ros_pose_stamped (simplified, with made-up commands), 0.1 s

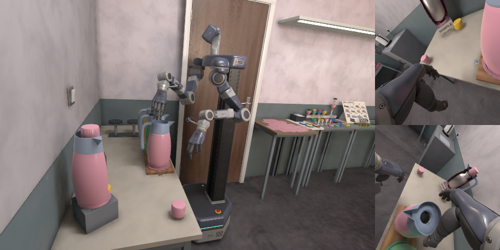R 435 274 340, 4 -5 -100, 31 95 -3, 96, tips 15 -19 119, 21 113 120, 4 113 122, -13 113 118, -27 108 100. L 269 418 150, -1 0 -100, -67 -74 1, 67, tips 15 -6 124, 24 -87 125, 7 -87 125, -10 -41 65, -22 -39 59. Base. Camera 615 1403 635, -28 -92 -29, -96 27 8
right_pose: {position: {x: 0.4347, y: 0.2736, z: 0.3403}, orientation: {x: 0.155, y: 0.987, z: -0.021, w: 0.024}}
right_gripper: {position: 0.0960}
right_thumb: {thumb_x: 0.0152, thumb_y: -0.0188, thumb_z: 0.1190}
right_index: {index_x: 0.0213, index_y: 0.1128, index_z: 0.1200}
right_middle: {middle_x: 0.0041, middle_y: 0.1127, middle_z: 0.1222}
right_ring: {ring_x: -0.0128, ring_y: 0.1129, ring_z: 0.1179}
right_little: {little_x: -0.0272, little_y: 0.1081, little_z: 0.0997}
left_pose: {position: {x: 0.2694, y: 0.4177, z: 0.1502}, orientation: {x: 0.933, y: -0.360, z: -0.003, w: 0.002}}
left_gripper: {position: 0.0665}
left_thumb: {thumb_x: 0.0152, thumb_y: -0.0058, thumb_z: 0.1242}
left_index: {index_x: 0.0238, index_y: -0.0874, index_z: 0.1253}
left_middle: {middle_x: 0.0068, middle_y: -0.0872, middle_z: 0.1252}
left_ring: {ring_x: -0.0096, ring_y: -0.0407, ring_z: 0.0655}
left_little: {little_x: -0.0216, little_y: -0.0386, little_z: 0.0593}
base: {forward: 0.0000, left: 0.0000, turn_left: 0.000}

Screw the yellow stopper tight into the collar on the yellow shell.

right_pose: {position: {x: 0.4344, y: 0.2733, z: 0.3450}, orientation: {x: 0.155, y: 0.987, z: -0.021, w: 0.023}}
right_thumb: {thumb_x: 0.0153, thumb_y: -0.0190, thumb_z: 0.1189}
right_index: {index_x: 0.0212, index_y: 0.1129, index_z: 0.1200}
right_middle: {middle_x: 0.0041, middle_y: 0.1132, middle_z: 0.1219}
right_ring: {ring_x: -0.0127, ring_y: 0.1129, ring_z: 0.1178}
right_little: {little_x: -0.0278, little_y: 0.1104, little_z: 0.0978}
left_thumb: {thumb_x: 0.0154, thumb_y: -0.0059, thumb_z: 0.1243}
left_index: {index_x: 0.0237, index_y: -0.0881, index_z: 0.1252}
left_middle: {middle_x: 0.0067, middle_y: -0.0866, middle_z: 0.1252}
left_ring: {ring_x: -0.0097, ring_y: -0.0408, ring_z: 0.0652}
left_little: {little_x: -0.0214, little_y: -0.0387, little_z: 0.0589}
base: {forward: -0.0001, left: 0.0000, turn_left: 0.000}
